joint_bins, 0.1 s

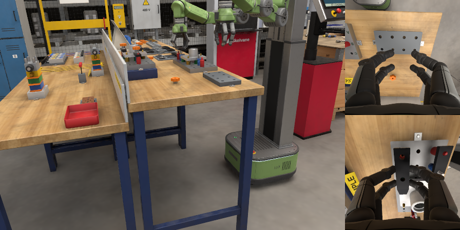R joints -11 16 62 34 121 146 -48, 590 -101 987, 0 0 -100, -100 0 0, 23, tips 18 -19 145, 18 20 145, -18 20 145, -18 -19 145. L joints 26 16 83 19 70 -159 -46, 529 417 1068, 0 0 -100, -1 100 0, 36, tips 19 26 147, 18 -26 147, -18 -26 147, -18 26 147. Torso joints 732. Base. Camera 1100 1610 1225, -23 -90 -37, -96 26 -4

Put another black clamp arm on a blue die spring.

128 128 127 129 129 127 129 16 128 128 128 128 128 128 128 128 128 128 128 128 128 128 128 128 128 128 128 73 128 128 128 128 128 128 128 128 128 128 128 128 128 128 128 128
